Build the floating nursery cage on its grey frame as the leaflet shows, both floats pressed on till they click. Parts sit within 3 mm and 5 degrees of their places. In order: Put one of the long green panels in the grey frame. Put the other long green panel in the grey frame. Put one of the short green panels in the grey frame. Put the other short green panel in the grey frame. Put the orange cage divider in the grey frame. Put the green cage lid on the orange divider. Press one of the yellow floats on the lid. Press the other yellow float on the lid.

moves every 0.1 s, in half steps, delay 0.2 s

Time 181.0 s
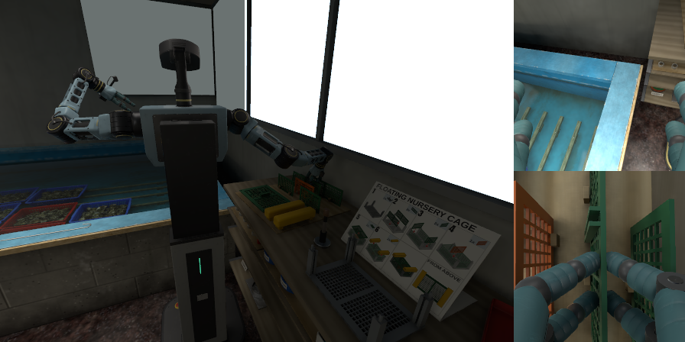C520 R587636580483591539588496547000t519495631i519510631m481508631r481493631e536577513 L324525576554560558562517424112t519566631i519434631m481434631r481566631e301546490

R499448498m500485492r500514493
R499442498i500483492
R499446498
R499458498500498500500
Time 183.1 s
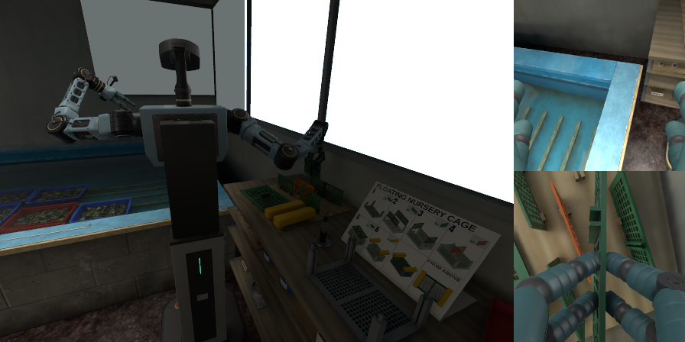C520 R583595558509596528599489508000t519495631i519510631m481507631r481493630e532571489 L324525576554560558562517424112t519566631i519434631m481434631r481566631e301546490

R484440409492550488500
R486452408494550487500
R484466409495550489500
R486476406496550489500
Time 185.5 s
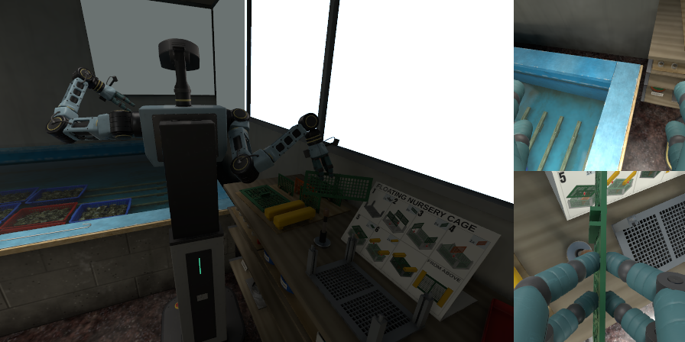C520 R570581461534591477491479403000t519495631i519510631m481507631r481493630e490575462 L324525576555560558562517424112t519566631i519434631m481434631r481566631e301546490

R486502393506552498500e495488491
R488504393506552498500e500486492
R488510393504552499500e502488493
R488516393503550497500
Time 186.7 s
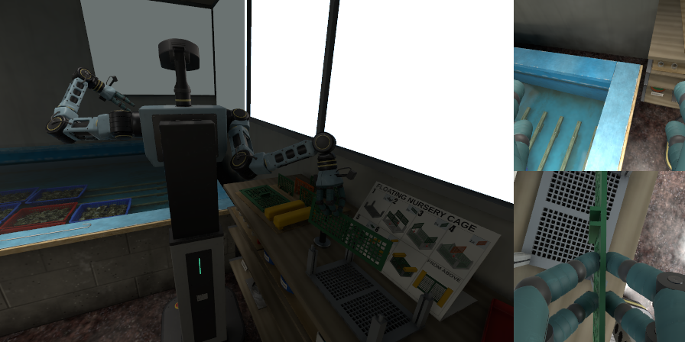C520 R562595407512593464418489443000t519495631i519510631m481507631r481493630e491569459 L324525576555560558562517424112t519566631i519434631m481434631r481566631e301546490

R494542445496526493500
R497528463496516495500
R500516481497508497500
hold
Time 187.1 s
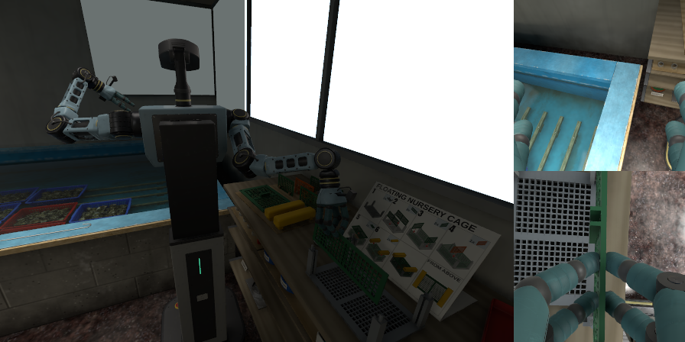C520 R560602396509592462409492459000t519495631i519510631m481507631r481493630e494568459 L324525576555560558562518424112t519566631i519434631m481434631r481566631e301546490

hold
hold
R501500502498500501500
hold
Rt500510496m500484492
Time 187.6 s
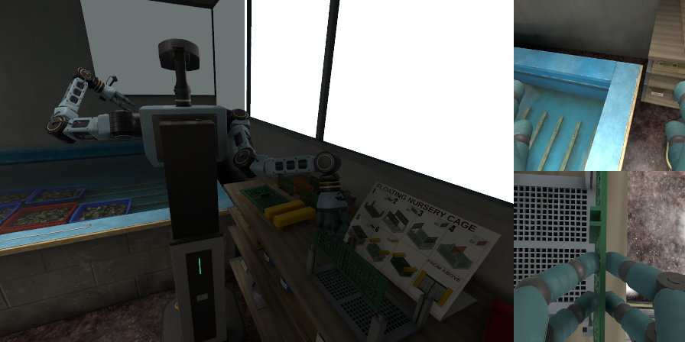C520 R560603395509592461409492460000t519495631i519510631m481507631r481493630e494568459 L324525576554560558562518424112t519566631i519434631m481434631r481566631e301546490

hold
R503500503
R504502505
R504506507499500498500
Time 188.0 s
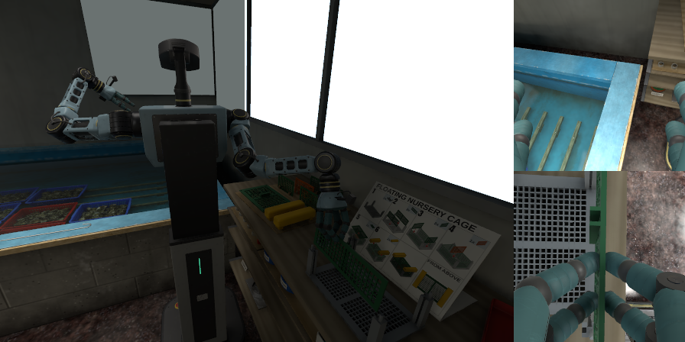C520 R560603395509591460409491460000t519495631i519510631m481507631r481493630e494568459 L324525576554560558562518424112t519566631i519434631m481434631r481566631e301546490

R504510507
R504514507
R504520505
R504524505
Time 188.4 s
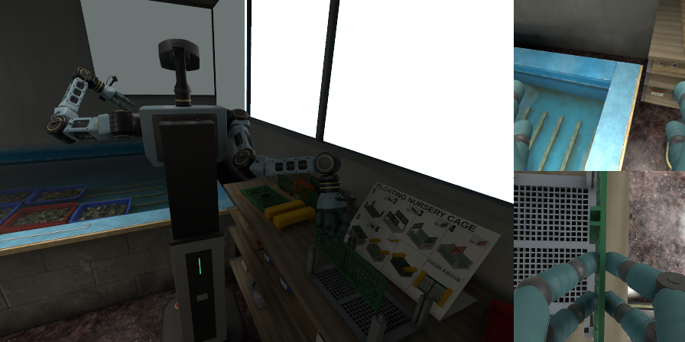C520 R561605396509591460409492460000t519495631i519510631m481507631r481493630e493569459 L324525576554560558562518424112t519566631i519434631m481434631r481566631e301546490

R503526503499498498500
R503526501e494502500
R500524500497498499500e491502499
R500520500496500499500
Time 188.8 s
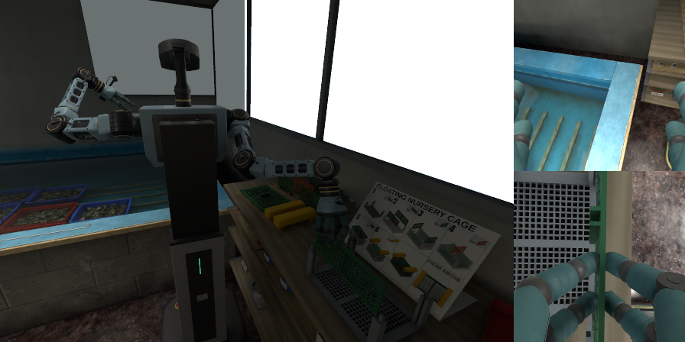C520 R561609396510591460409492459000t519495631i519510631m481507631r481493630e493570460 L324525576554560558562518424112t519566631i519434631m481434631r481566631e301546490

R501520502496500499500
R501520504495500497500
R502518506495500497500
R499514504
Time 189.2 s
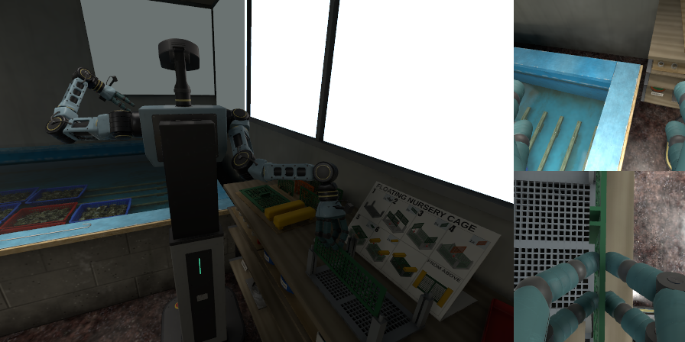C520 R561612396511590458409492460000t519495631i519509631m481507631r481493630e492571460 L324525576554560558562518424112t519566631i519434631m481434631r481566631e301546490

R501510504
R501506502
hold
hold
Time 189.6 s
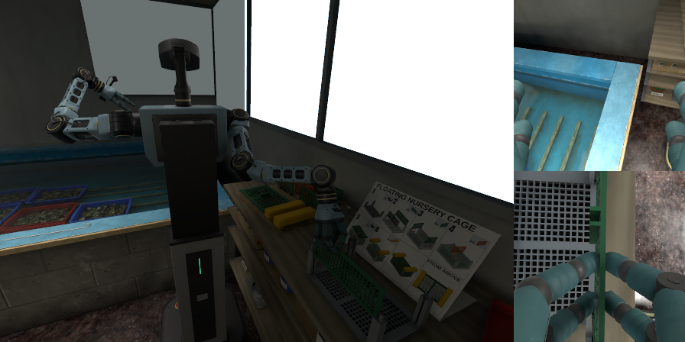C520 R561614396512589457409492460000t519495631i519509631m481507631r481493630e491572461 L324525576554560558562518424112t519566631i519434631m481434631r481566631e301546490

hold
hold
hold
R503500503
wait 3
R501504502
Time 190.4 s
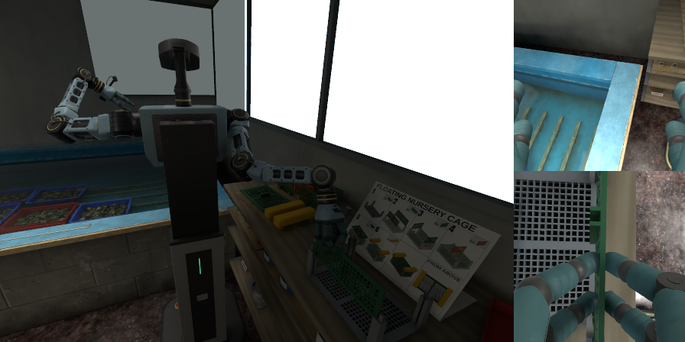C520 R561614397512590457409492460000t519495632i519509631m481507631r481493630e491572461 L324525576554560558562518424112t519566631i519434631m481434631r481566631e301546490

R501510502
R500526500499500498500
R500540500
R500558500
